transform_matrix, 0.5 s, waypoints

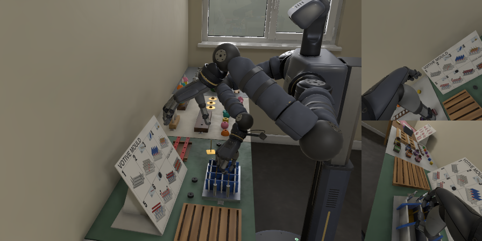R 325 146 87, 5 6 -100, 55 83 7, 5, tips 18 32 106, 18 62 108, 6 43 74, -10 40 66, -22 39 60. L 450 400 426, 0 0 -100, -100 0 0, 96, tips 15 12 123, 21 -106 124, 4 -106 125, -13 -107 122, -28 -104 102. Base. Camera 319 1250 813, 16 -90 -41, -98 -17 -1
right matrix: -0.832 0.553 0.045 0.325 0.555 0.830 0.056 0.146 -0.007 0.072 -0.997 0.087; gripper: 0.005; thumb: 0.018 0.032 0.106; index: 0.018 0.062 0.108; middle: 0.006 0.043 0.074; ring: -0.010 0.040 0.066; little: -0.022 0.039 0.060
left matrix: 0.000 -1.000 0.000 0.450 -1.000 0.000 -0.002 0.400 0.002 0.000 -1.000 0.426; gripper: 0.096; thumb: 0.015 0.012 0.123; index: 0.021 -0.106 0.124; middle: 0.004 -0.106 0.125; ring: -0.013 -0.107 0.122; little: -0.028 -0.104 0.102
base: 0.000 0.000 0.000

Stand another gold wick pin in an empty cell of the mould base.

right matrix: -0.840 0.543 0.015 0.384 0.543 0.840 0.020 -0.039 -0.002 0.025 -1.000 0.102; middle: 0.006 0.044 0.074; ring: -0.010 0.040 0.065; little: -0.021 0.040 0.059
left matrix: 0.000 -1.000 0.000 0.450 -1.000 0.000 -0.001 0.399 0.001 0.000 -1.000 0.426
